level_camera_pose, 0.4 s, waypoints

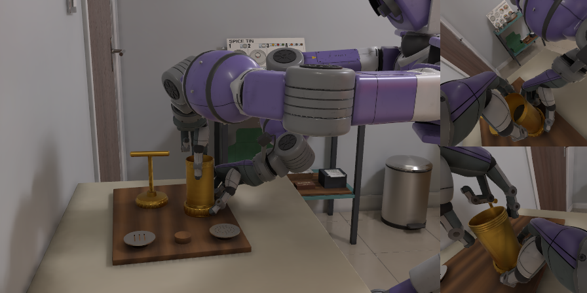R -37 410 1004, -64 63 -44, -56 1 83, 44, tips 15 6 125, 15 86 125, 6 45 63, -10 43 56. L -46 325 1001, 0 100 -1, 1 -1 -100, 68, tips 15 -5 125, 24 -87 125, 6 -87 125, -10 -41 62. Camera 438, 0 27 96, 100 0 0
R491602501436563456444501583044t500500500i500500500m500500500r500500500 L489581500500600499501499400068t500500500i500500500m500500500r500500500

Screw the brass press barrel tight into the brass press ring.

R491603501436563456444501583029t502530496i503469495 L489581500500600501565500424066t500499500r500501504
